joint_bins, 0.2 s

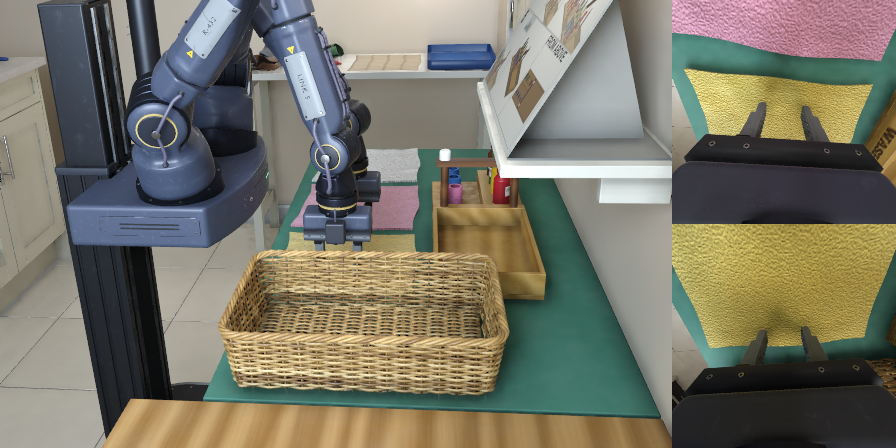R joints -10 41 -30 120 0 18 -103, 374 -276 27, -1 0 -100, 100 1 -1, 48. L joints -68 73 -38 97 38 39 104, 375 -93 25, 0 0 -100, 100 0 0, 50. Torso joints 565. Base. Camera 536 -1430 611, -13 91 -39, 99 13 -4

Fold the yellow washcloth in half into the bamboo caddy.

130 130 129 128 128 126 128 112 128 129 129 128 129 127 128 115 128 128 128 128
